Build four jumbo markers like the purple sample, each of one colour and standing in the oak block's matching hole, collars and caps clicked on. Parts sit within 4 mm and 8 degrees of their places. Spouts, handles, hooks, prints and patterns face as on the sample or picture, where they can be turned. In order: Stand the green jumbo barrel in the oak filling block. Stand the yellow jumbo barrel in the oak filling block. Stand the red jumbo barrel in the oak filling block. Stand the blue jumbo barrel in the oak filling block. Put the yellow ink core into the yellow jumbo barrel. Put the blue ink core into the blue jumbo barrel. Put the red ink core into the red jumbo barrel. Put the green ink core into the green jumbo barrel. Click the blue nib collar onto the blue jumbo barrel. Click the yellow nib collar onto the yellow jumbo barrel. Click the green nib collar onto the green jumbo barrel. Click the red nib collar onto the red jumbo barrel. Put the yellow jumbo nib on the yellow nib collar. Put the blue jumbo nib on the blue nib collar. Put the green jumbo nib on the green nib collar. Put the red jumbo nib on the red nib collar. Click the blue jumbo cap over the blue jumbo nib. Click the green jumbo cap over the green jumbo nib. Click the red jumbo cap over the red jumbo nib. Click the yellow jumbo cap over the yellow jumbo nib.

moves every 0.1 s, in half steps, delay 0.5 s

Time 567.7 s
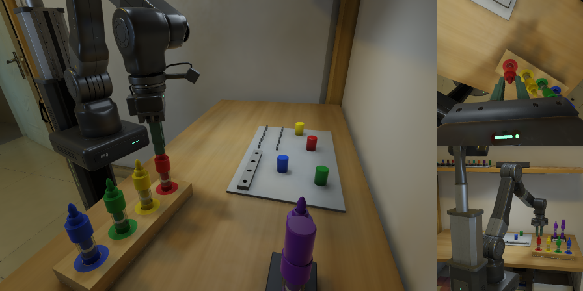C526 R465555366500600500518501402023e422441426

R596510533
R596516533
R594520535
R595524533499500497500
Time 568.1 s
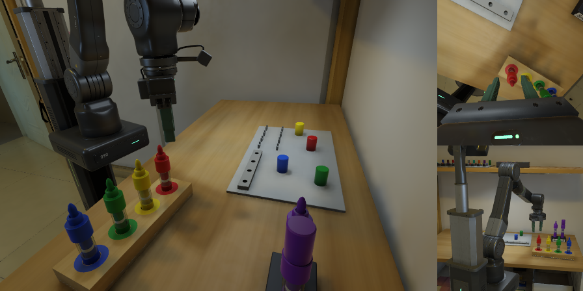C526 R473549369500600500519500402047e423440429

R595526533
R595528533
R593530532
R591534531
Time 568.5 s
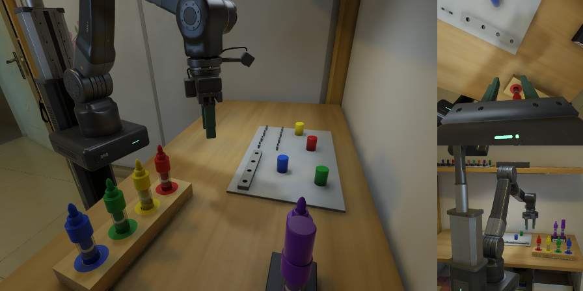C526 R494552376499600500518501402047e434445430

R587536530
R581542528
R572544524
R549540516
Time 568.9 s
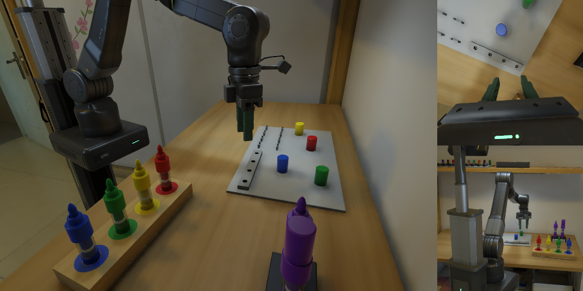C526 R515558383500600500518500402047e447454431

R526532510
R509522503
R502514501
R498508499
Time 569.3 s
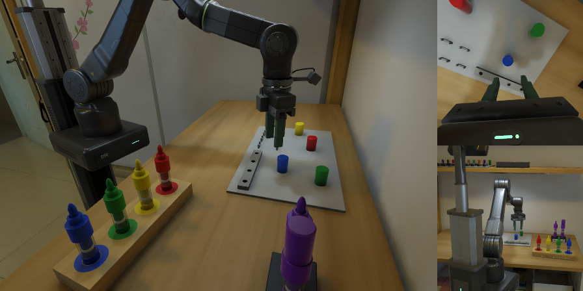C526 R534567389500600500518500402047e461466433

hold
R496502500
R497502501
hold
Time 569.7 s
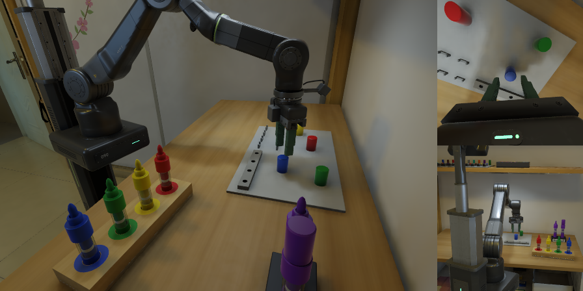C526 R539573391500600500518500402047e467473433

hold
hold
hold
hold
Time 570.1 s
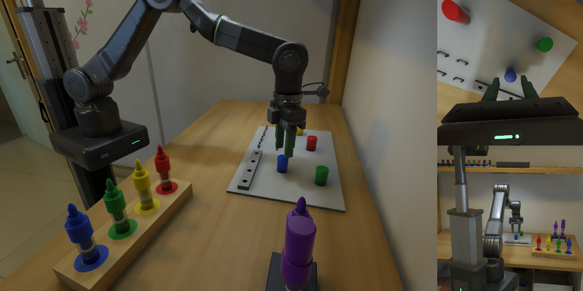C526 R539575391500600500518500402047e467474433

R496498499
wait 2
R498498499
hold
R498500499
R498512499
R498528499
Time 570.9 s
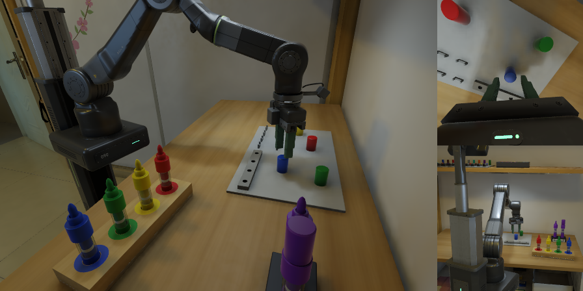C526 R539575391500600500519500402047e467474433

R496540499
R498544499
R497538501
R497526501
R498510499
hold
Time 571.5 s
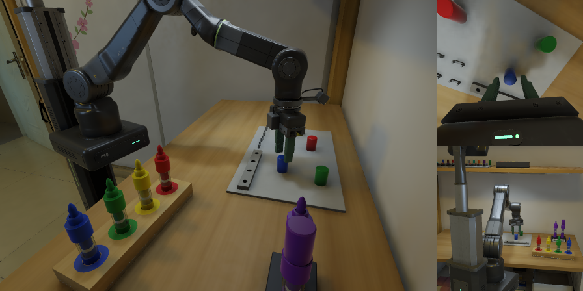C526 R539579391500600500519500402047e468475432

hold
R497498501500500500471
hold
hold
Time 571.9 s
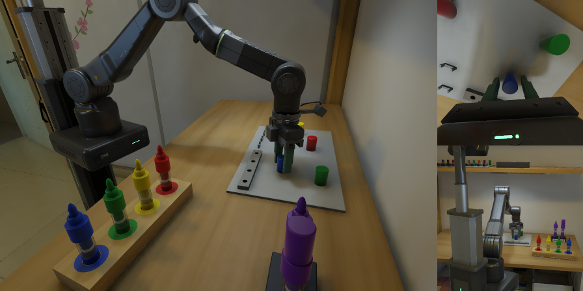C526 R539587391500600500518500402047e471479432

hold
hold
hold
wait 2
R495482496
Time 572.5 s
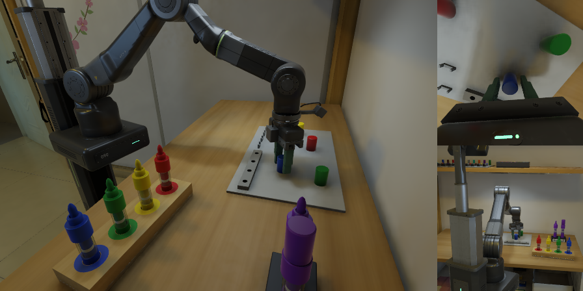C526 R539587391500600500518500402034e471479432

R488466491
R468452477
R445448463
R431448451
R425452444
R421456443
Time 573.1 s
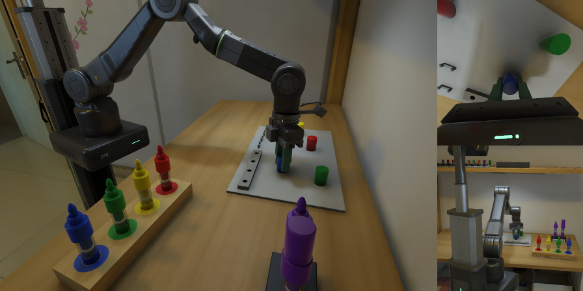C526 R539586391500600500519500402029e470479432

R419458442
R419458442
R418460440
R418462440
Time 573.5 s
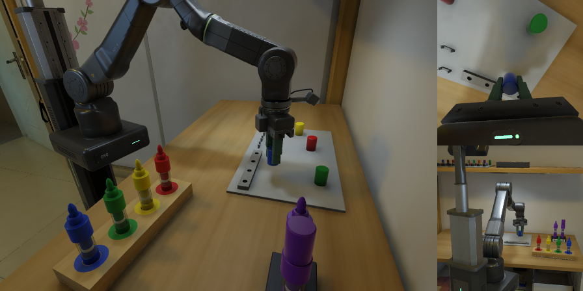C526 R529575384500600500518500402029e462469429

R418464440
R417466442
R417466442
R417466442
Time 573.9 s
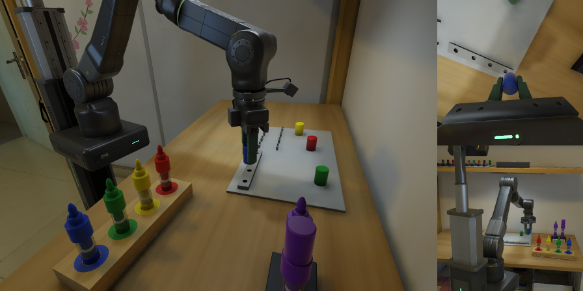C526 R512566371500600500518500402029e451460423

R417468442
R418468440
R418470440
R418472440
